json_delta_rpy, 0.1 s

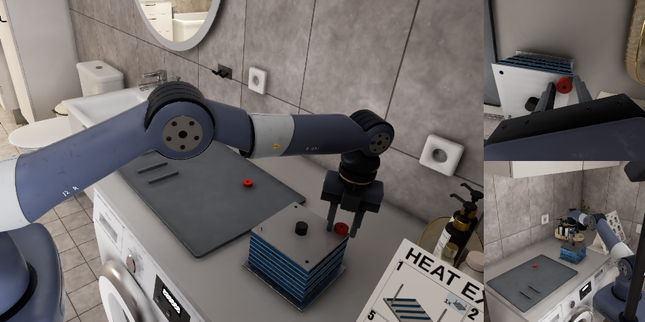R 716 -152 124, -1 0 -100, 69 -72 -1, 38. Base. Camera 239 -547 618, 42 75 -51, 88 -47 5

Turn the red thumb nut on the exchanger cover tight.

{"arm": {"position": {"x": -0.1, "y": -0.4, "z": 0.1}, "rotation": {"roll": 0.2, "pitch": -0.5, "yaw": 11.9}}}
